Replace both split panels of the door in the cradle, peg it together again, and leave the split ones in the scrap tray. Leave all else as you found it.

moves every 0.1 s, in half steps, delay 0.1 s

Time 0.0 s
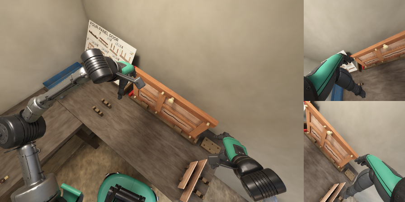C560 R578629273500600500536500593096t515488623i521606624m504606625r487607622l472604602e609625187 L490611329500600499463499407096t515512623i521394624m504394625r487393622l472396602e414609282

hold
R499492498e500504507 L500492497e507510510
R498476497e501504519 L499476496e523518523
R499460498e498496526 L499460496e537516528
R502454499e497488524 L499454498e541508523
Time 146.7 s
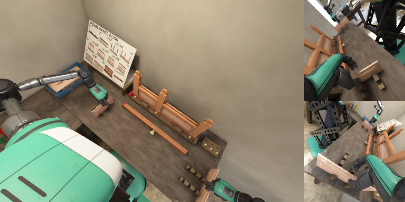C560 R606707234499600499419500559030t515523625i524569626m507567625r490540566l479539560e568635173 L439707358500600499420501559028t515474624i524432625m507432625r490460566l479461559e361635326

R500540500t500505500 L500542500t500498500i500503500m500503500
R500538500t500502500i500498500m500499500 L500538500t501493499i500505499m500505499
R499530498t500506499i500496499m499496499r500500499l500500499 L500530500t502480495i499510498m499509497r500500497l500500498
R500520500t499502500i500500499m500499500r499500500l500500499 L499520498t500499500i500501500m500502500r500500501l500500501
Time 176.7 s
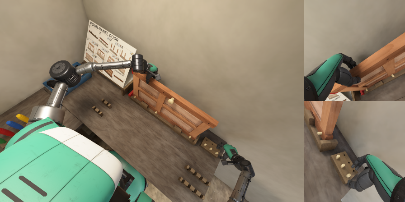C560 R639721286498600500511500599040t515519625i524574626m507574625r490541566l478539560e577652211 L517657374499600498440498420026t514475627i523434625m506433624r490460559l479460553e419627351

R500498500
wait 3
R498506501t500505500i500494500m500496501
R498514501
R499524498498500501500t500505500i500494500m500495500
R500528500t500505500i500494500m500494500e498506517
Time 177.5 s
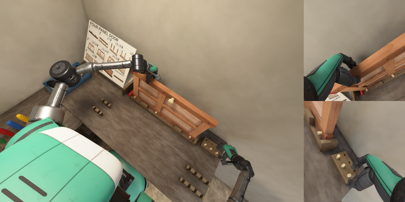C560 R639722286498600500511500599033t515522625i524569626m507571626r490541566l478539560e577652212 L517657374499600498440498420026t514475627i523434625m506433624r490460559l479460553e419627351

R500526500t500505500i500494500m500494500
R500518500t500505500i500494500m500494500
Rt500505500i500494500m500494500
Rt500505500i500494500m500494500
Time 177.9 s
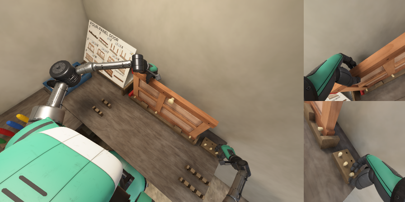C560 R638727286498600499510501599021t515528625i524562626m507564626r490541566l478539560e576654215 L517657374499600498440498420026t514475627i523434625m506433624r490460559l479460553e419627351

Rt500505500i500494500m500494500
Rt500505500i500494500m500494500
Rt500505500i500493500m500494500
Rt500502499i500497499m500498499
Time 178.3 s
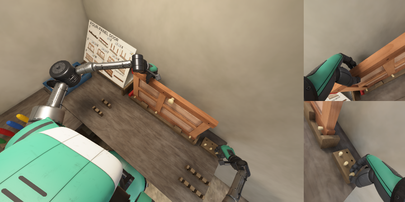C560 R638728286498600499511501599008t515534625i524555626m507557626r490541566l478539560e576654215 L517657374499600498440498420026t514475627i523434625m506433624r490460559l479460553e419627351

Rt500508497i499496498m499496497r500500499l501500499
Rt501515495i498495497m499494496r500500497l501500497
Rt502517494i499497497m499493496
Rt502514496i499499498m500495498r500500497l501500497
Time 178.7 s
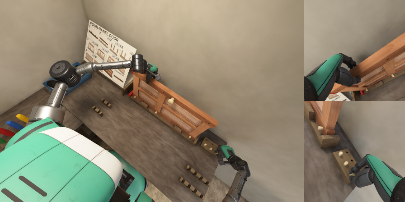C560 R638728286498600499511501599004t515534624i524551626m506555625r490541565l479539559e576654215 L517657374499600498440498420026t514475627i523434625m506433624r490460559l479460553e419627351

Rt502512496i499497497r500500497l501500497
Rt501510497m500494497
R500498500i498494498m500493497r500500497l500500498
R500484500l500500498
